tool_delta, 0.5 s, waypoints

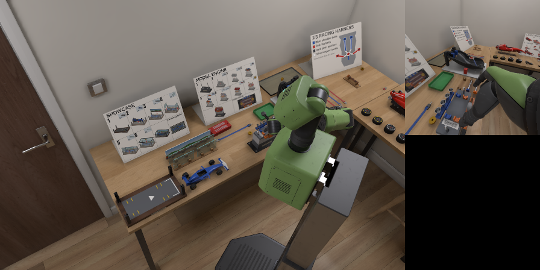R 371 1270 1111, -22 89 40, 86 -2 51, 57, tips 16 -2 125, 15 95 126, 6 45 63, -10 42 56. Base. Camera 1447, 0 77 64, 100 0 0

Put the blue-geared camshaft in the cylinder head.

R549499502508492449507t499495499i500505499m500499511r500498509
